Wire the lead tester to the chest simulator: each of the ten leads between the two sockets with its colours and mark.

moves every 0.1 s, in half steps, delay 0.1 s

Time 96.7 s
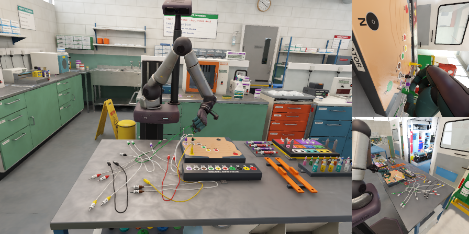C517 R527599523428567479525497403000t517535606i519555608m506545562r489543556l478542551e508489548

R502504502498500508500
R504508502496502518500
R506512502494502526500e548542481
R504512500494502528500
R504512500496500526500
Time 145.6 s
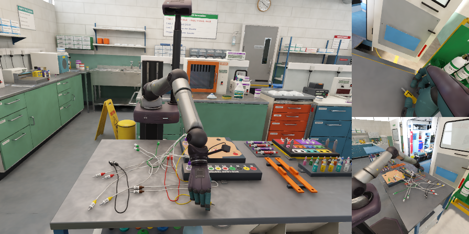C517 R533620403520598494485497401013t517527606i518566608m507543574r490540566l479539560e504527509

R446448525498554492500
R438462529496566492500
R436472529494572492500
R438480529492576492500
R440486529492576492500
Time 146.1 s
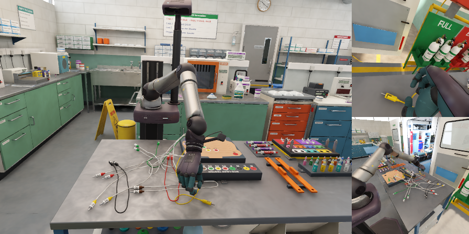C517 R522610407521596483446497416011t517528606i518566608m507543574r490540566l478539560e515521520

R444492527492576492500
R446494527490576494500
R448496527490576496500
R450496527490576498500
R450496525490574498500
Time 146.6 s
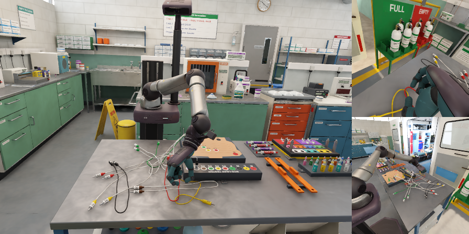C517 R508608412510593465406497466011t517528606i518566608m507543574r490540566l478539560e528531526

R450498525488574500500
R448500525488574500500
R446500525488576502500
R444500525490576502500
R442502525490574504500
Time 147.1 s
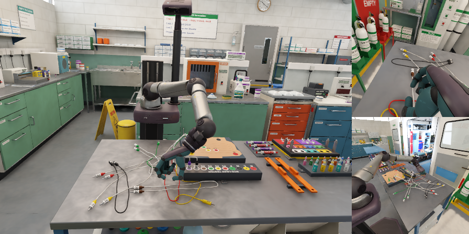C517 R497607416489590457402497518011t517528606i518566608m507543574r490540566l478539560e527540522

R436502527490572506500
R434504527492566506500
R432510527494558504500
R440518525496546504500
R456530519498530502500
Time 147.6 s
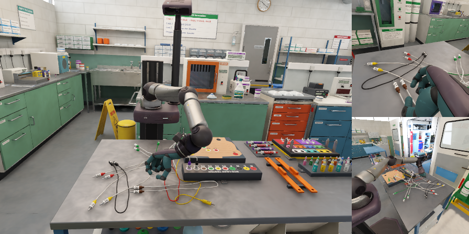C517 R483608422464586463425497566011t517528606i518566608m507543574r490540566l478539560e516549511

R476530512
R488520506
hold
hold
hold
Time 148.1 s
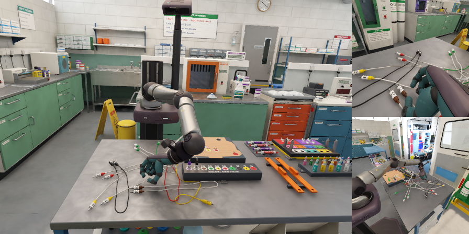C517 R477613424458585468434496575011t517528606i518566608m507543574r490540566l478539560e512553507

R480514500498494500500
R464528498498486500500
R460540499500484500500
R470540498500484500500
R480530500
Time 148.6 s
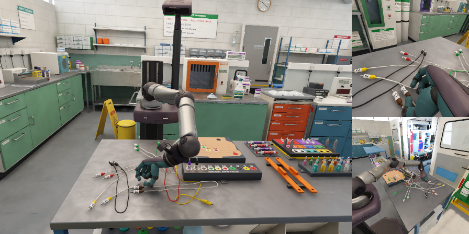C517 R473617423460585465430497571011t517528606i518566608m507543574r490540566l478539560e514553509

R488518500
R494508502
R496508502
hold
hold
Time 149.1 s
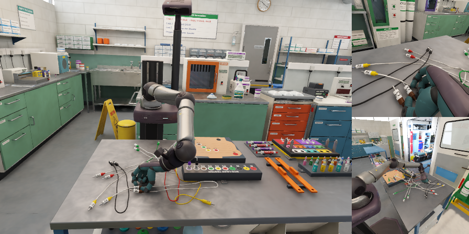C517 R470622422462585463427497568011t517528606i518565608m507543574r490540566l478539560e514555509

Ri499500500
Rr499500501
hold
hold
hold
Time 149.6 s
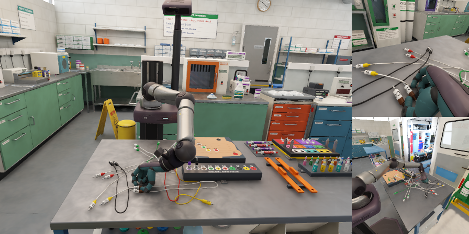C517 R470622422462585463427497568011t517528606i517565607m507543574r490540566l478539560e514555509

hold
Rr500499500
hold
Ri500501501
Rr501500500
